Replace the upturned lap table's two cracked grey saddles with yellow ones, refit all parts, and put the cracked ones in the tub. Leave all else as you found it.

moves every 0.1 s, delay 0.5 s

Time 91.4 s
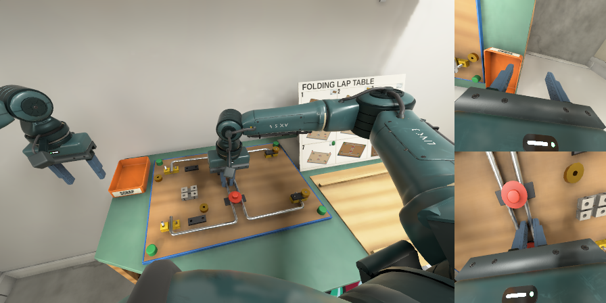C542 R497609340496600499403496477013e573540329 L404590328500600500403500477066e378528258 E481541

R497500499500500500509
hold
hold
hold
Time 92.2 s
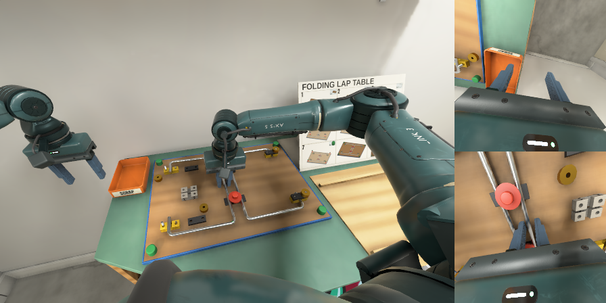C542 R495609339496600499403496477022e571541329 L404590328500600500403500477066e378528258 E481541

R502500501500500500491
R504500501
R505501501
R504501501
R503500501
R503500500
R503500500
R502500501
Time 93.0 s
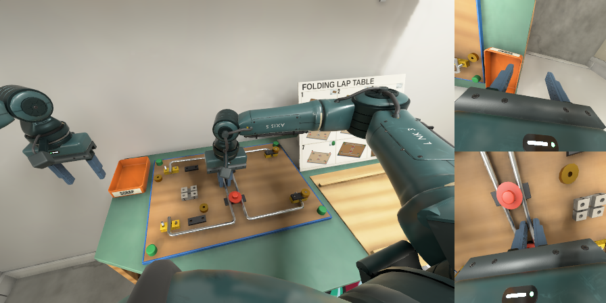C542 R496609340496600499403496477013e572541329 L404590328500600500403500477066e378528258 E481541

R499500500
R497500500
R496500499
R497500499
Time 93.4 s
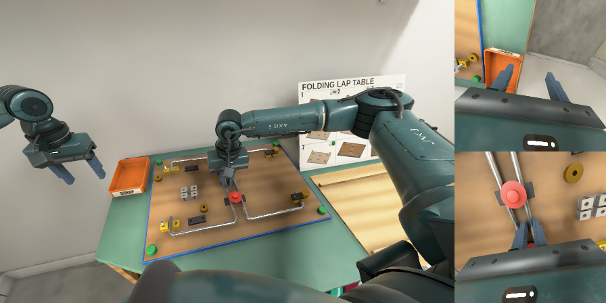C542 R498609340496600499403496477013e574541329 L404590328500600500403500477066e378528258 E481541

R497500499
R497500500
R497500500
R497500499500500500509
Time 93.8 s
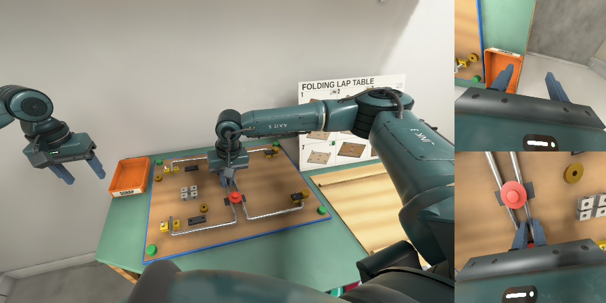C542 R497609340496600499403496477013e572541329 L404590328500600500403500477066e378528258 E481541

hold
hold
hold
hold
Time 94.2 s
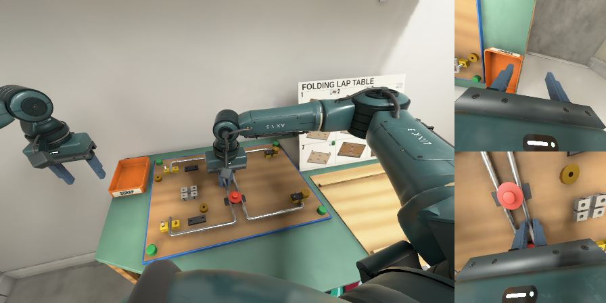C542 R496609340496600499403496478013e571541329 L404590328500600500403500477066e378528258 E481541

hold
hold
hold
R502500501500500500491
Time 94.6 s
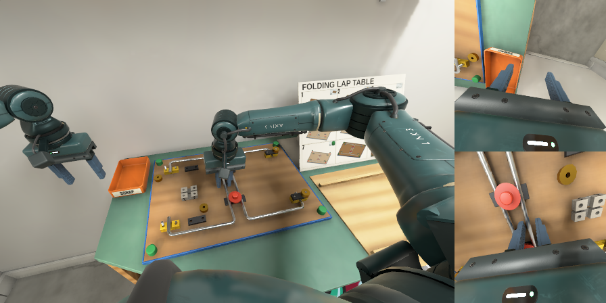C542 R495609339496600499403496478022e571541330 L404590328500600500403500477066e378528258 E481541

R505500501
R505500501
R503500501
R503500501
R503500501
R503500501
R502500500
